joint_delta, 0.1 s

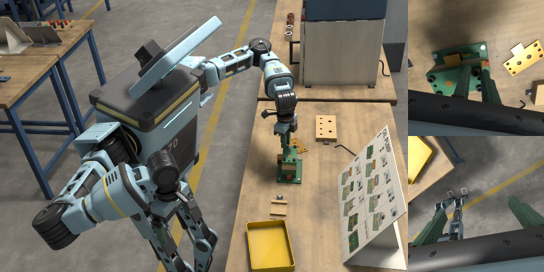R joints 119 74 -83 121 -73 108 -130, 340 -360 320, -1 0 -100, 0 -100 0, 110. L joints 108 70 -109 121 85 -78 -133, 368 340 115, 0 0 -100, 7 100 0, 19. Torso joints 503. Base. Camera 910 -943 1196, -48 65 -59, 85 52 -11

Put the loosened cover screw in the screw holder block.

L500500500500500500505481 B500500500
